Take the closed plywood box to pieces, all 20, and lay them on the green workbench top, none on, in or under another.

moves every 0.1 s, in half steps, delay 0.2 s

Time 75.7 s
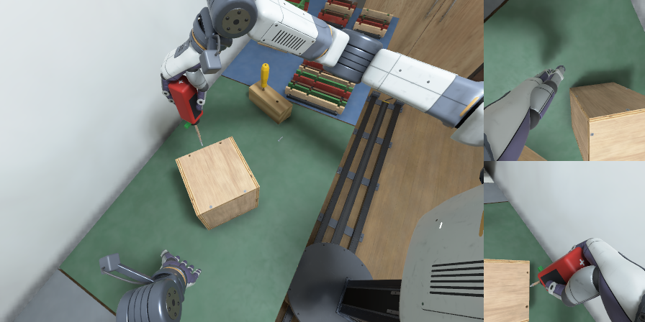C562 R475596344499600499400499510033t529524623i519576625m503568625r488567622l473569609e564591366 L466645274535546582540414532029t556396574i527357597m504347602r482355597l461380588e489610165

R614500552e598514553
R612508551
R607530548
R600552546
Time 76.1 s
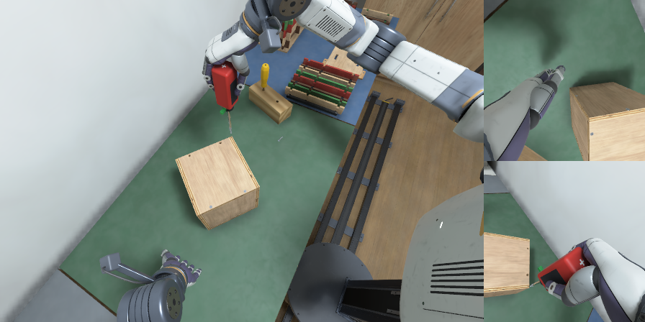C562 R494596352499600499400499510033t529524623i519576625m503568625r488567622l473569609e583594376 L466645274535546582540414532029t556396574i527357597m504347602r482355597l461380588e489610165

R592572542
R588580541
R585582538
R585582538
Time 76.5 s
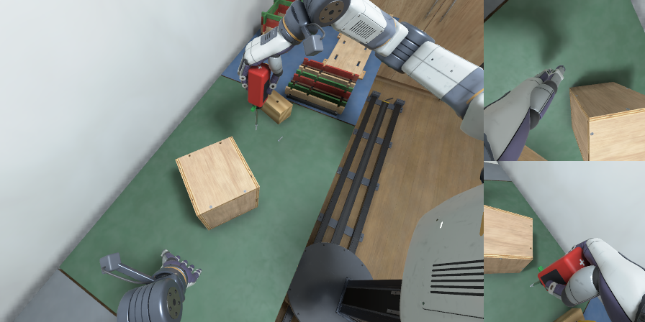C562 R514611361499600499400499510033t529524623i519575625m503568625r488567622l473569609e606600381 L466645274535546582540414532029t556396574i527357597m504347602r482355597l461380588e489610165

R585582538502500499500
R586584539
R584582539
R584582539
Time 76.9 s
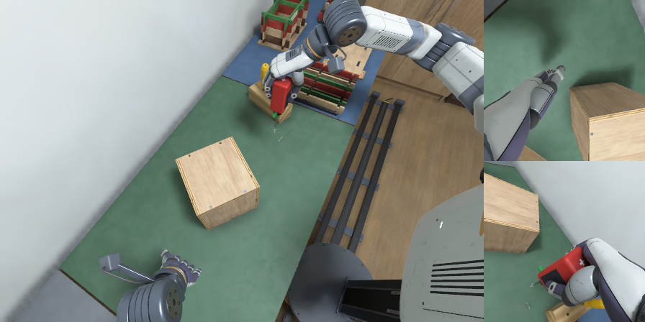C562 R530627369499600500400499509033t529524623i519575625m503568625r488567622l473569609e630599380 L466644274535546582540414532029t556396574i527357597m504347602r482355597l461380588e489610165

R578578536
R570574532
R551564522
R526550512
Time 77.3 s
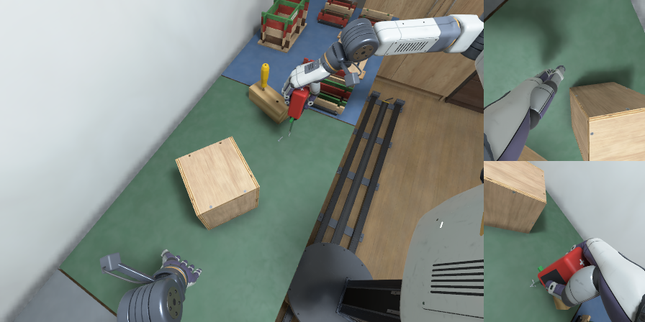C562 R543640375499600500400499509033t529524623i519575625m503568625r488567622l473569609e649586377 L466644274535546582540414531029t556396574i527357597m504347602r482355597l461380588e489610165

R508534503
R500520500
R495508491
R491502484
